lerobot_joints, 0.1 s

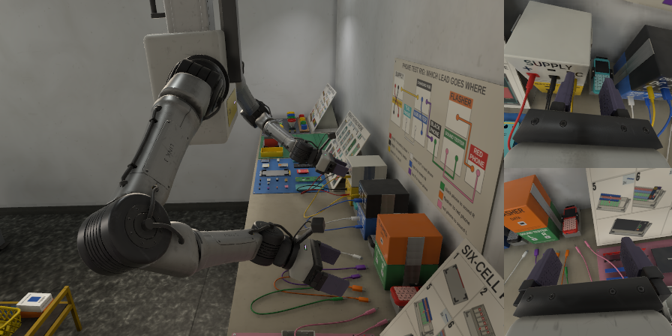R joints -27 68 -30 128 -45 -47 -78, 333 -359 178, 90 0 -44, 0 -100 0, 94. L joints 15 53 -60 117 -28 -53 -93, 458 259 162, 90 -4 -43, -5 -100 -1, 41. Torso joints 528. Base. Camera 218 -995 681, -8 93 -37, 100 6 -6
{"right_j1.pos": -27.1, "right_j2.pos": 68.3, "right_j3.pos": -30.1, "right_j4.pos": 128.3, "right_j5.pos": -44.7, "right_j6.pos": -47.4, "right_j7.pos": -78.2, "right_grip.pos": 100, "left_j1.pos": 15.1, "left_j2.pos": 53.3, "left_j3.pos": -60.1, "left_j4.pos": 116.7, "left_j5.pos": -28.4, "left_j6.pos": -52.9, "left_j7.pos": -93.3, "left_grip.pos": 44, "t1.pos": 528.0, "forward.pos": 0.0, "left.pos": 0.0, "turn_left.pos": 0.0}

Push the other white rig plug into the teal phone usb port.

{"right_j1.pos": -27.1, "right_j2.pos": 68.2, "right_j3.pos": -30.1, "right_j4.pos": 128.4, "right_j5.pos": -44.7, "right_j6.pos": -47.5, "right_j7.pos": -78.2, "right_grip.pos": 100, "left_j1.pos": 16.7, "left_j2.pos": 48.6, "left_j3.pos": -63.1, "left_j4.pos": 118.0, "left_j5.pos": -28.2, "left_j6.pos": -54.2, "left_j7.pos": -98.3, "left_grip.pos": 53, "t1.pos": 527.9, "forward.pos": 0.0, "left.pos": 0.1, "turn_left.pos": 0.0}
